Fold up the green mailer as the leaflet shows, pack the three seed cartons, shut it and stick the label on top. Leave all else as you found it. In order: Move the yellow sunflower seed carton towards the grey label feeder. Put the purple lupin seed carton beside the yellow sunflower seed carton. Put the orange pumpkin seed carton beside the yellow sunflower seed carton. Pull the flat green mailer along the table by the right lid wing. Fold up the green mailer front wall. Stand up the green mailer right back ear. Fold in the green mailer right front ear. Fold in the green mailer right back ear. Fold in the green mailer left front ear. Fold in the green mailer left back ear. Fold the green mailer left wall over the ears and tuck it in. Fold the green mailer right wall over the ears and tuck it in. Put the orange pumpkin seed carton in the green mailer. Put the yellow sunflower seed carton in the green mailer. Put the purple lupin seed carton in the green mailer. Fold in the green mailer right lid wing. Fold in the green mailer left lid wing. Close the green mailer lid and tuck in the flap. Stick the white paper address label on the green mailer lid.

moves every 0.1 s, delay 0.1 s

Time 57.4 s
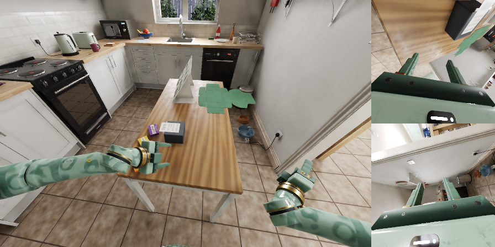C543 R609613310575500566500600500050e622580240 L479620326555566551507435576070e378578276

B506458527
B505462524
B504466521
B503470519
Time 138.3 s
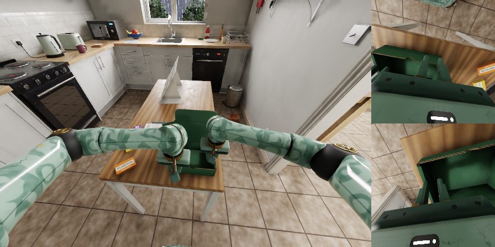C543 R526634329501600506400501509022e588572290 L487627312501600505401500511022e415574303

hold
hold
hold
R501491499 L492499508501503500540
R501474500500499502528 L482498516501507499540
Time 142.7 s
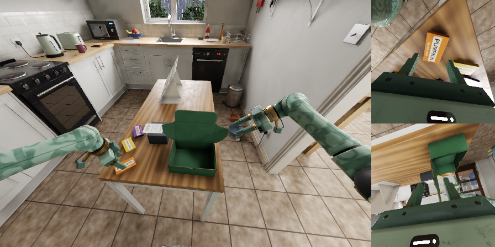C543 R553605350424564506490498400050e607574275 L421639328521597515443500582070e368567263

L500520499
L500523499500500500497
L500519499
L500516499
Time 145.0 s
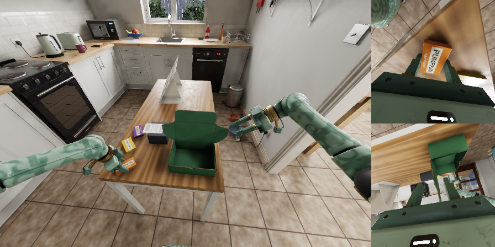C543 R553605350424564506490498400050e607574275 L421649328521597515441500581054e370571264

L514463503500486500500
L529467507500485500500
L541475510500485500500
L547481511500485500500
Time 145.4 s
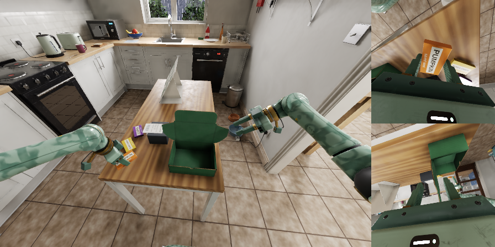C543 R553605350424564506490498400050e607574275 L427635329518597519427500569054e370568266

L549481511500484500500
L548481511500485500500
L548482510500485500500
L549488507500485500500
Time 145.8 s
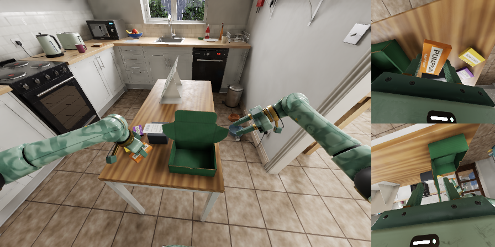C543 R553605350424564506490498400050e607574275 L450626335512597522413500549054e385574283

L550493504500486500500
L552496501501487500500
L552498500501487500500
L552499500500486499500
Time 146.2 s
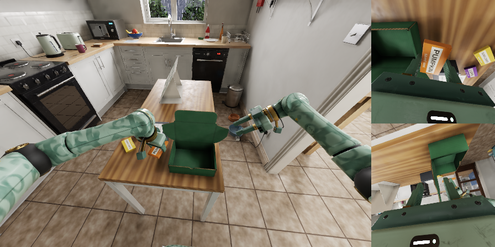C543 R553605350424564506490498400050e607574275 L468623336508597524405500533054e398577293

L551500500500487499500
L545506500500489500500
L539514501501491500500
L525527503
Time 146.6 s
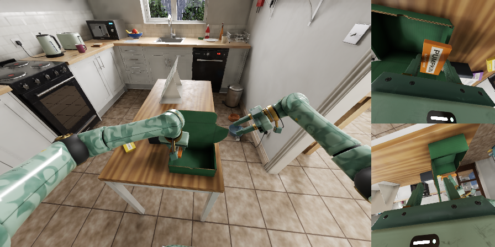C543 R553605350424564506490498400050e607574275 L489624337503597525401500515054e418578302

L513538504500498499500
L503540502
L500537500
L498532499
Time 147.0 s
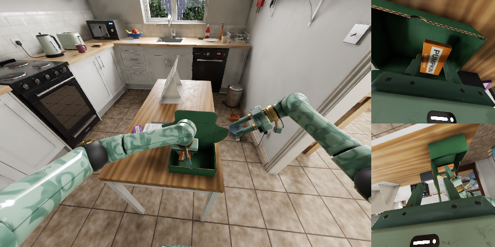C543 R553605350424564506490498400050e607574275 L497638338502597525400500509054e428584300

L499526499
L499517499
L499510499
L499503500
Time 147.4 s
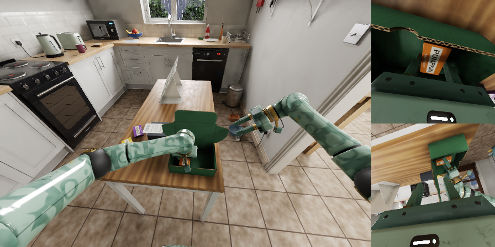C543 R553605350424564506490498400050e607574275 L497650338503597525400500510054e429589297

L499502500500500500516
hold
hold
hold
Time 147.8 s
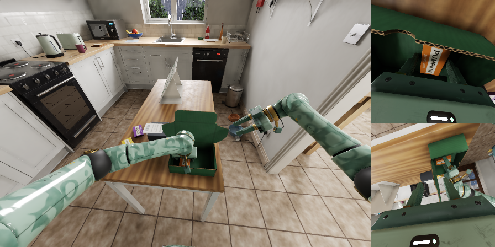C543 R553605350424564506490498400050e607574275 L497650338503597525400500510070e429590297

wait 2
L499477500
L500454500
L501441501
L498447500
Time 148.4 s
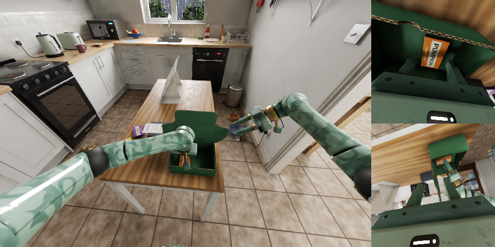C543 R553605350424564506490498400050e607574275 L497639338503597526400500510070e427584300

L489464500500498501500
L476484499500495501500
L461494498500492500500
L450495497500490500500
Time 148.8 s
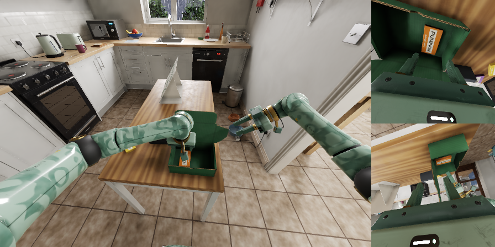C543 R553605350424564506490498400050e607574275 L492627338501597526400500507070e422579302

L445495496500489500500
L444495497500488500500
L443495499499488500500
L444496502499488501500
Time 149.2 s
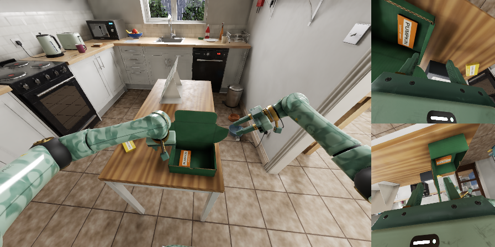C543 R553605350424564506490498400050e607574275 L467624337497597526401500489070e399575295

L447497511500489501500
L451498520500489500500
L452497526500489500500
L451497528500488500500
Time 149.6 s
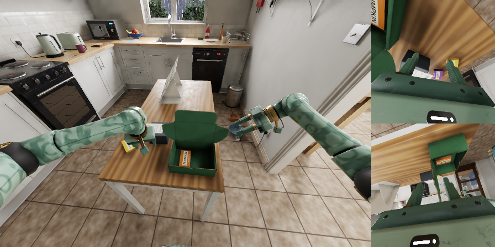C543 R553605350424564506490498400050e607574275 L448623341494597525403500475070e390572289

L451498528500489501500
L451498528500489501500
L454500526500489500500
L458505524501489500500
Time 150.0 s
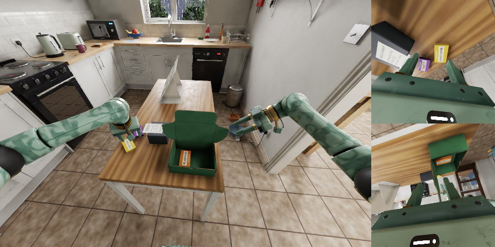C543 R553605350424564506490498400050e607574275 L427623353489597523409500459070e385569286

L471521516501489501500
L485535508501489501500
L496537502501491500500
L500530500500493500500
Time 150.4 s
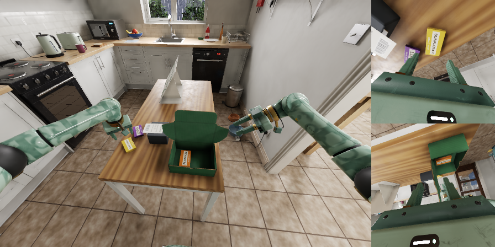C543 R553605350424564506490498400050e607574275 L414633361485597521418500443070e387573286

L501517499
hold
hold
hold
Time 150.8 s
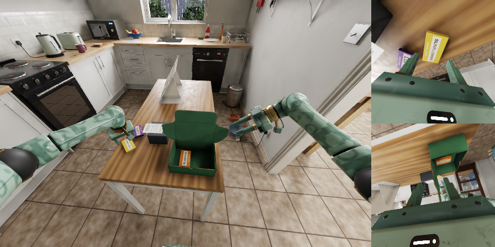C543 R553605350424564506490498400050e607574275 L414639361484597520420500440070e389575287

L501510500501500500497
L501521500
L501525500500500500497
L501521500500500500497
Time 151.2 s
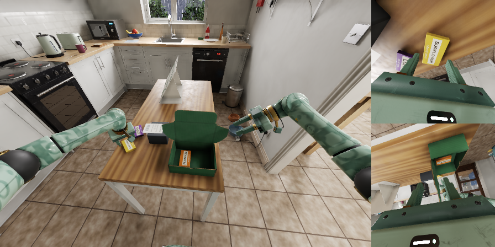C543 R553605350424564506490498400050e607574275 L414643361484597521420500440067e390577286

L501518500
L501513499
L500507499
hold
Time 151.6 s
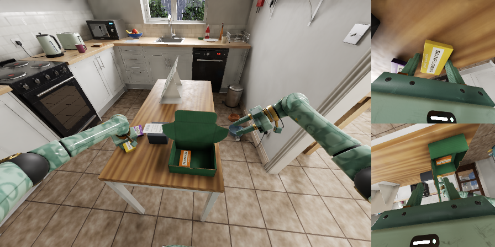C543 R553605350424564506490498400050e607574275 L415651361484597521420500440064e392580287

hold
L499503499499500501497
hold
L499503499499500500497
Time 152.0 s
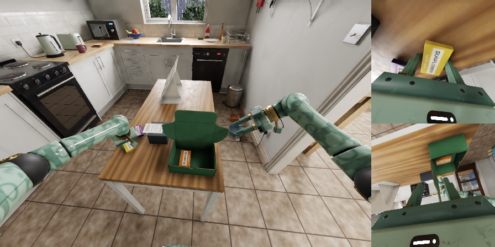C543 R553605350424564506490498400050e607574276 L415651362485597521420500440061e392580287

L499503499499500500497
R499499500
L498503499500500501497
hold
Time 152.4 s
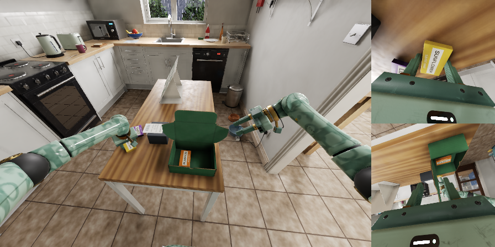C543 R553605350424564506490498400050e607574276 L415651362485597521420501440056e392580287

L498503498499500501497
hold
L498503498499500501497
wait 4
L498491498499502501500
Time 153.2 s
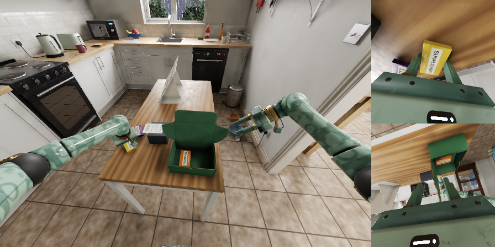C543 R553605350424564506490498400050e607574276 L415651362485597521420501440054e392580287

L498477499499504501500
L499460500500507500497
L501450500500508500500
L501446499500509500500
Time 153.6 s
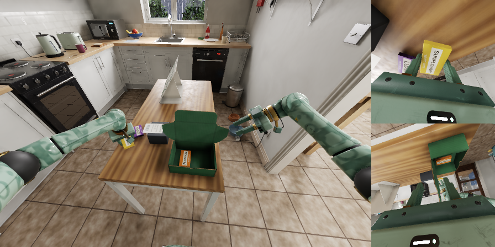C543 R553605350424564506490498400050e607574275 L414640361486597522416500446054e389577286

L504449498500509500500
L516464491500509500500
L530481482499509500500
L540494475499509500500
